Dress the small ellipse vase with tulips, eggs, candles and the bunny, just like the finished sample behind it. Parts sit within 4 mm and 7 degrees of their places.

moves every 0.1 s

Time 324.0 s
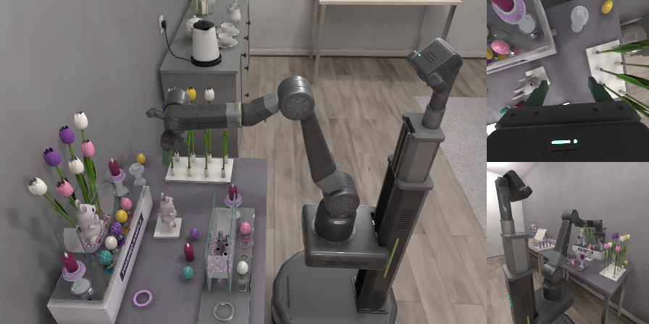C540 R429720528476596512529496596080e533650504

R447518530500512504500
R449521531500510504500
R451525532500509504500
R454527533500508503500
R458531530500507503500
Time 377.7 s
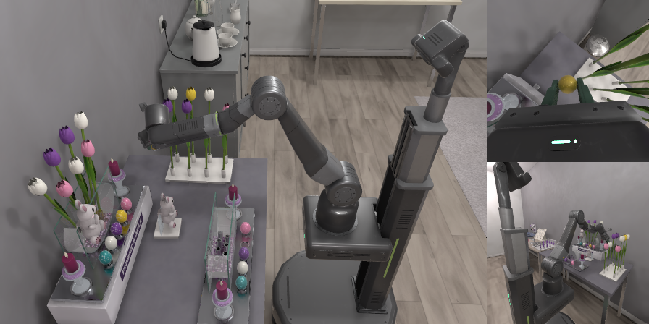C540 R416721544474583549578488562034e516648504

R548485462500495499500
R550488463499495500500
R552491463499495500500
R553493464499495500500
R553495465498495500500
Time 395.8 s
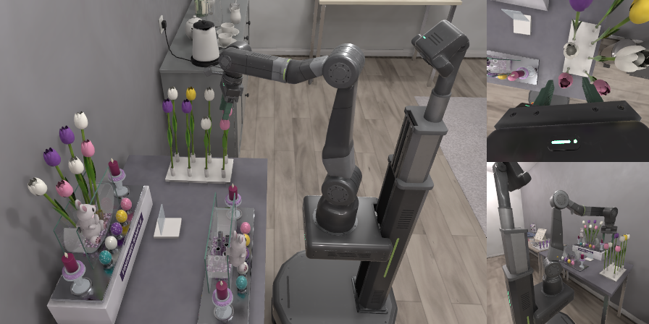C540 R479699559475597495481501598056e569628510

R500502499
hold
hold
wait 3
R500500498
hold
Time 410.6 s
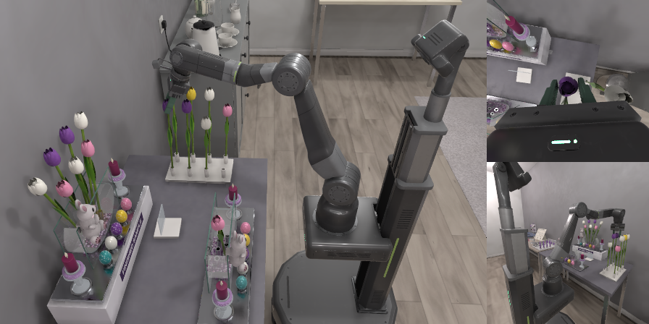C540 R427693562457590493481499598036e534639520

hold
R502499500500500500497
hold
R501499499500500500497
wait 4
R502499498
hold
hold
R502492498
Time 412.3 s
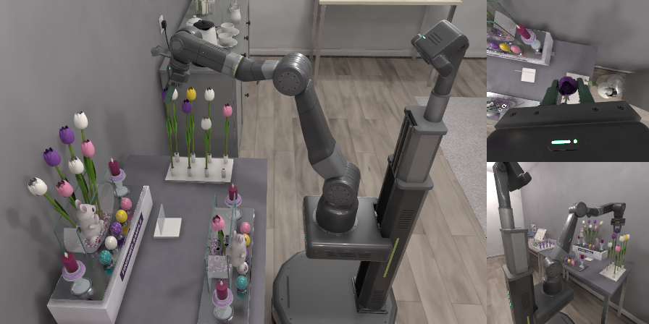C540 R429680561457590493481499598035e535639520

R514461479501500500500
R521459466
R526461456501500499500
R528466452501500499500
R529470450501500499500
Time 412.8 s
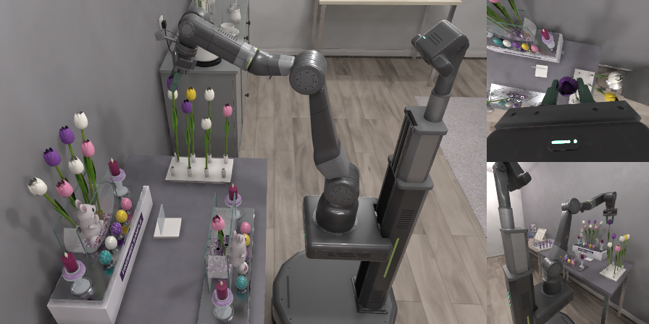C540 R439660542458591494481497598035e547633511

R530473449501500499500
R529476448501500498500
R529479446502500497500
R529482445502500497500
R529484445502500497500
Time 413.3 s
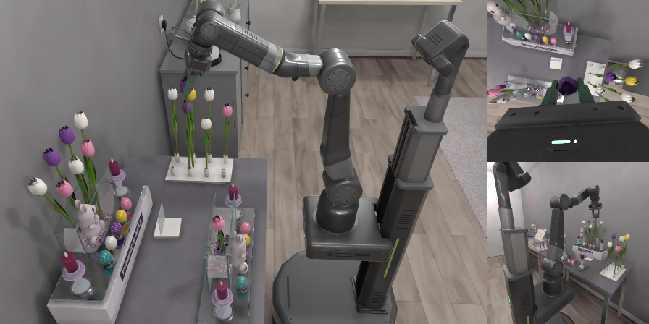C540 R455648513461592498482495598035e563628503

R528486445501500496500
R528488444501500496500
R526491443502500496500
R525493441502500496500
R521498440
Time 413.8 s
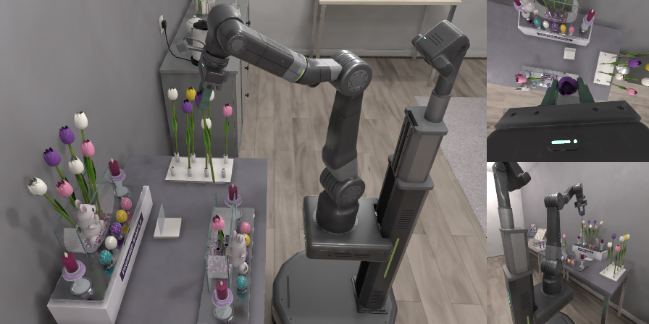C540 R469642482468595502482492598035e569627498

R517502439501499499500
R510509439500499501500
R504517439500500502500
R500525445499500503500
R498532453499499503500
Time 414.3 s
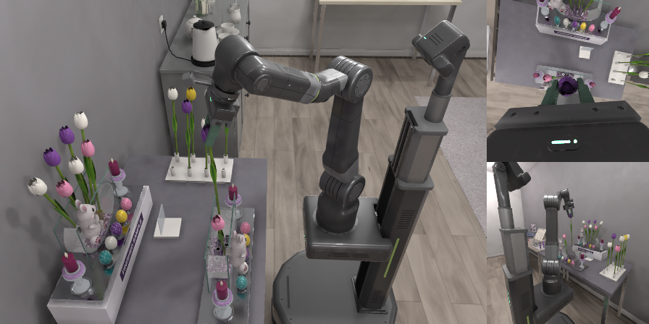C540 R474647453466594503482490598035e567628492

R498536472
R499539488500500501500
R500537500
R501533503
R501524504
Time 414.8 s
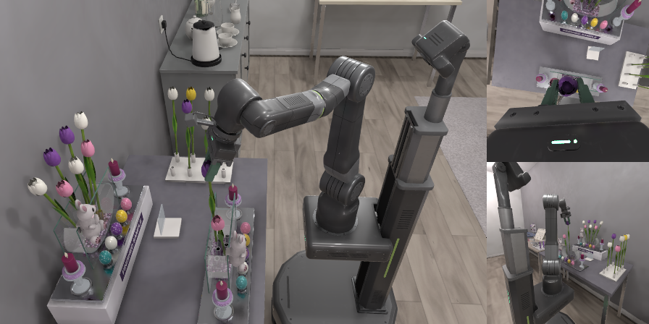C540 R473668442463593503482490598035e570628492

R500515503
R500506502
hold
hold
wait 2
R500500502
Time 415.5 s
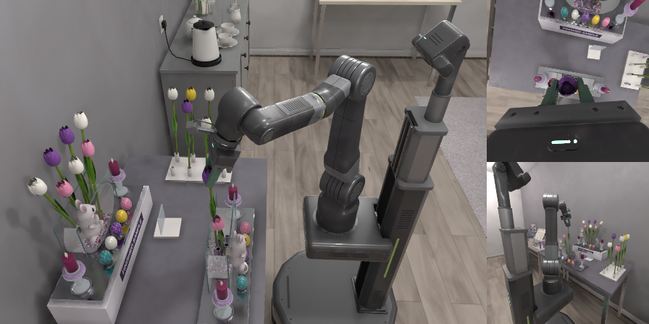C540 R473672443464593503482490598035e570628493

hold
R500500502
hold
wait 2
R501503502499500500500
R501507503
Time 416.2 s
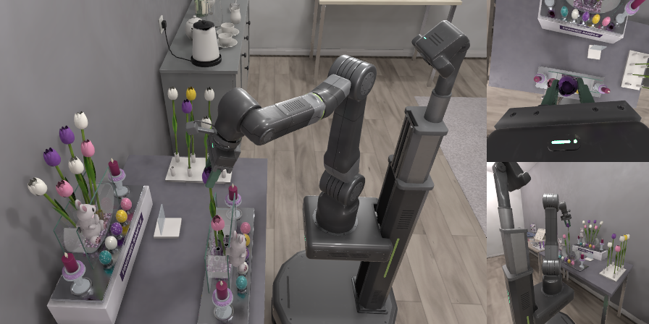C540 R473674443464593502482491598035e570628493

R501508503
R500509502
R500512502
R501516503
R501519503
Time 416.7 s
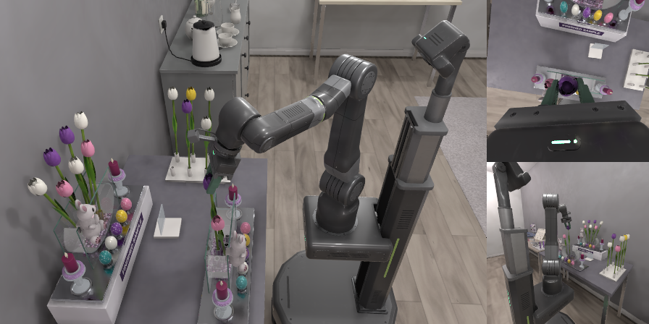C540 R473681444464593502482491598035e571628494

R501520503
R501516503
R501511502500500499516
R500505501
hold
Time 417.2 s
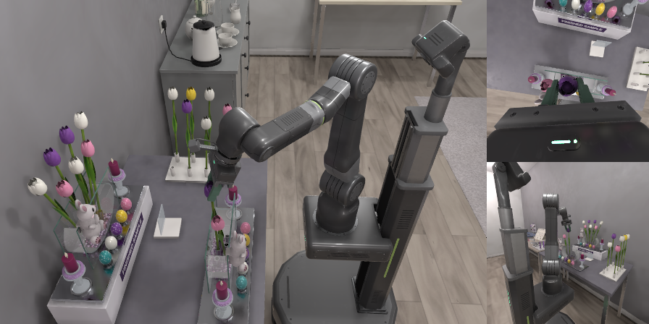C540 R473687445464593502482491598035e571628494

hold
hold
hold
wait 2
R502492501
R504484500
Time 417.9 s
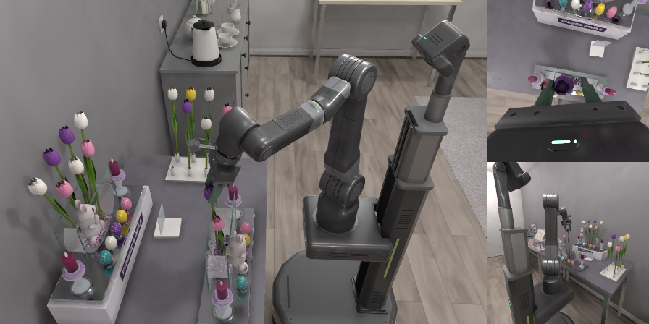C540 R474686445465593502482491598051e571628494

R505476500499499501500
R504472501
R502466510499499501500
R498463522499498502500
R493464539498497502500
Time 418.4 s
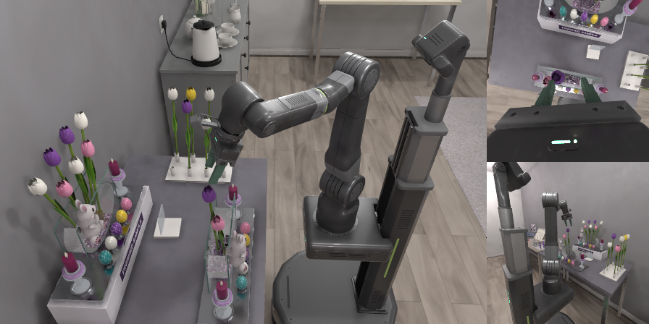C540 R475672447463593500480492598051e574627497

R489468551498497502500
R485473559499497502500
R484479561499497502503
R482484561499497502500
R481488562499498502500
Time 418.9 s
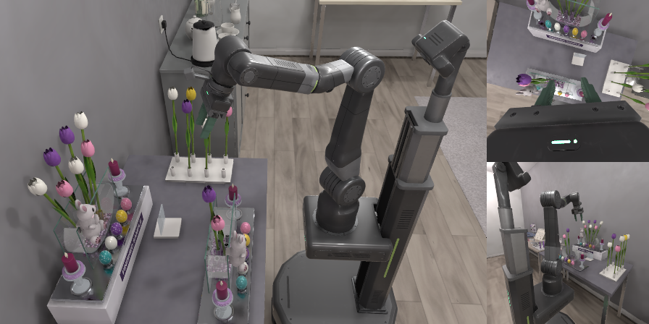C540 R468657476460591495474494596051e578627502

R480493563499498502500
R480495563499497503500
R479498563499497503500
R478500562499497503500
R478503562499497503500
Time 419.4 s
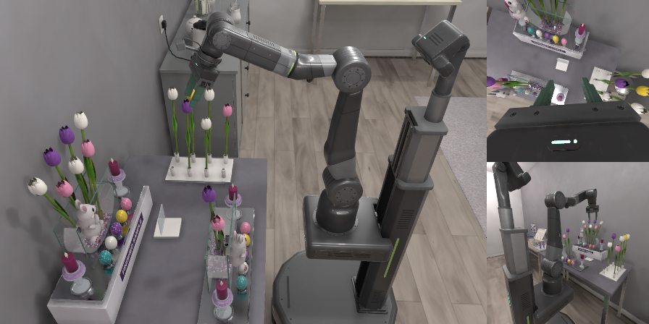C540 R456654514456589489468496595054e569627504

R479504562499497503500
R479506562499497503500
R478508561499497503500
R478510560499497503500
R479512560499498503500
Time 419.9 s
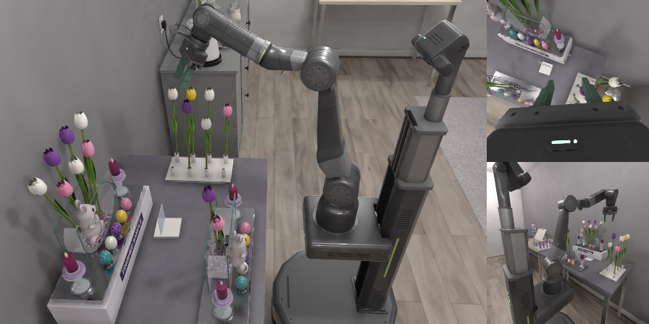C540 R444658548452586483462497593054e551631514

R479516559499498503500
R479521557498498503500
R480526552498498503500
R482530546499497503500
R487531534499497503500
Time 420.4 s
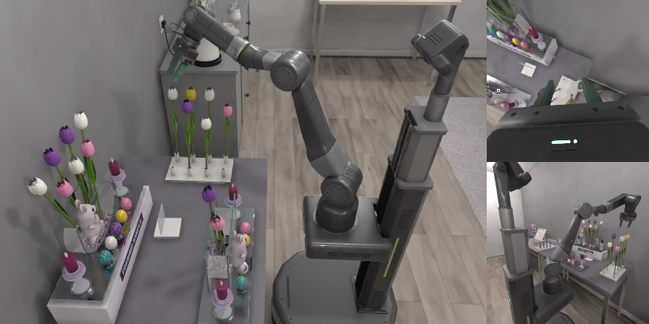C540 R432671578449583478458498591054e533642532

R492529521499498503500
R496521509
R499514502
R500507499
hold
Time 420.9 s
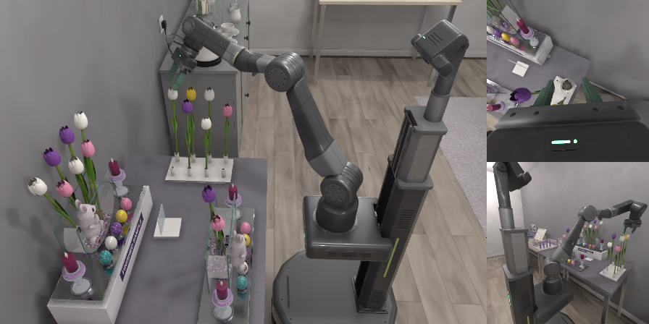C540 R430682584447582476456498590054e531645536

hold
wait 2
R501499498
R502498497
R502498496
hold
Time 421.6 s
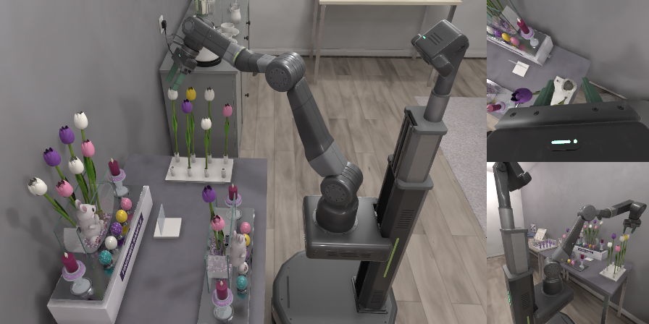C540 R430682583447582477456497590054e531644536

hold
hold
R501505499
R500513499
R500520499501500500500
R500522498501500500497
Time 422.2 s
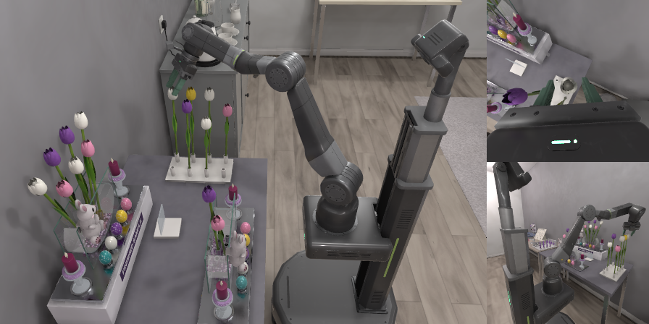C540 R429688583447582477456497590054e531644535

R500518498
R500511499
R501505499
hold
R501499499
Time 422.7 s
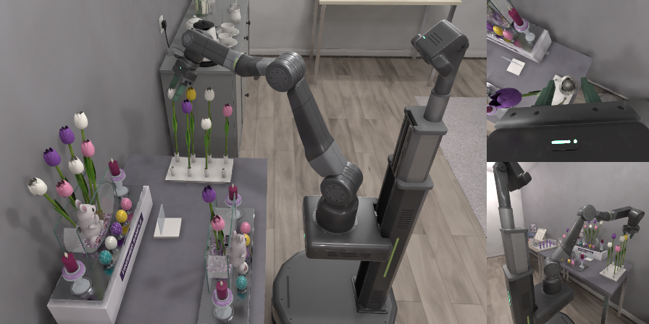C540 R429693583447582477456497590051e531644535

R501499499501500500497
hold
R501499499500500500497
hold
R501499499500500500497
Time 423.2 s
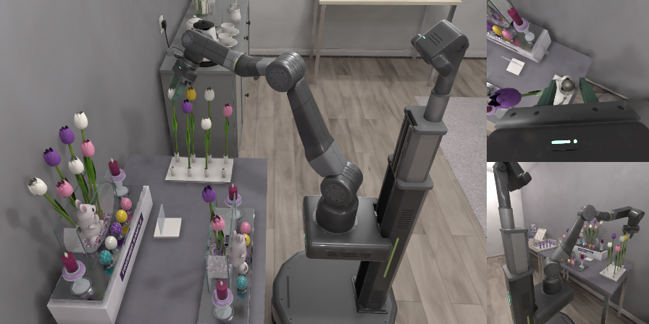C540 R429693583447582477456497590042e531644535

hold
R501498499500500501497
R501499499
R501499499500500500497
hold
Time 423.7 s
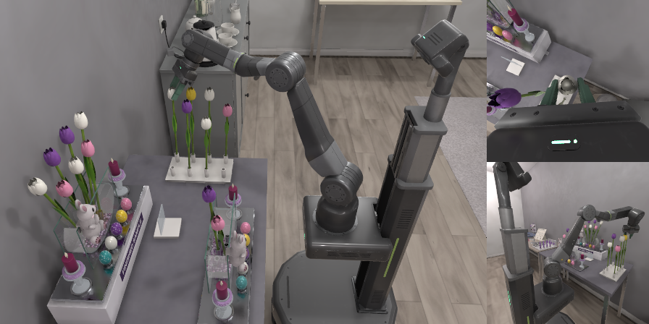C540 R429693583447582477456497590037e531644535

R501499498500500500497
hold
R501499499500500500497
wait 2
R502492499
R502483499
R503475498
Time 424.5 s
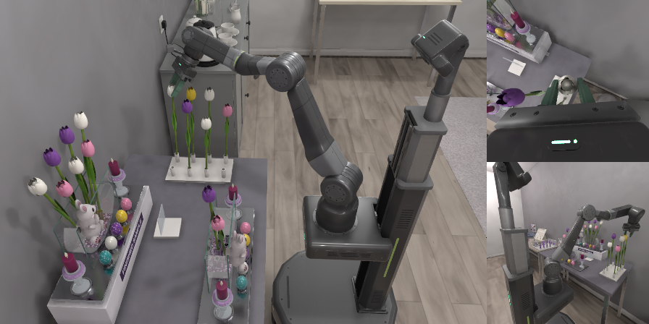C540 R429689583447582477456497590036e531644535

R503470498
R503466494502497499500
R503466488504495498500
R501465472505494498500
R500465455506493499500
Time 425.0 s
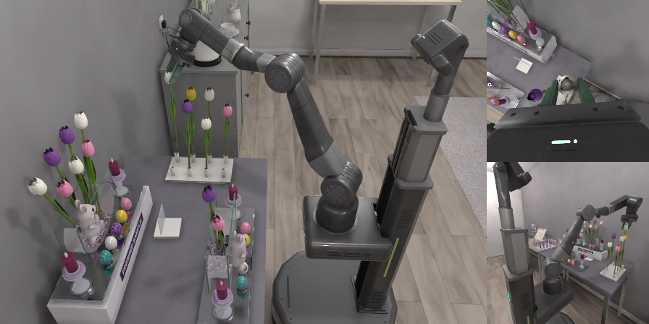C540 R430673577450584478451494587036e530644533

R499468444506494499500
R499473441505495499500
R499478439504496499500
R502481438503496498500
R505484436501495498500
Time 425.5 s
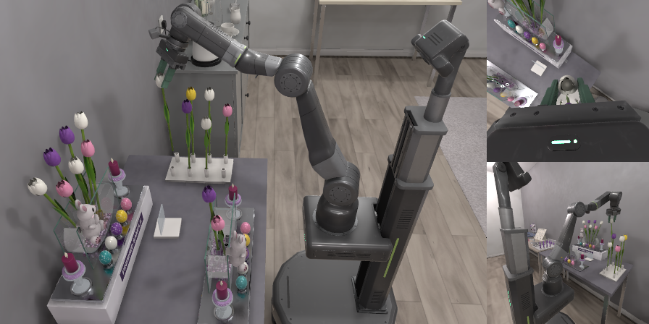C540 R429658542455587481442487580036e535638517

R507486436500495498500
R510488436500495498500
R512490436500494497500
R514492436499494497500
R515493436498494497500
